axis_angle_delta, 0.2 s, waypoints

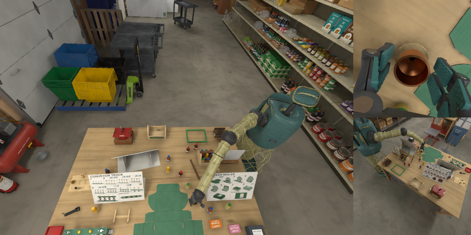R 913 -568 49, 0 0 -100, 61 -79 0, 66. Base. Camera 1302 -686 1518, -64 -18 -75, -33 94 6

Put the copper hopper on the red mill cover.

position: 0.0 0.0 0.0; gripper: 3.6
base: 0.0 0.0 0.0
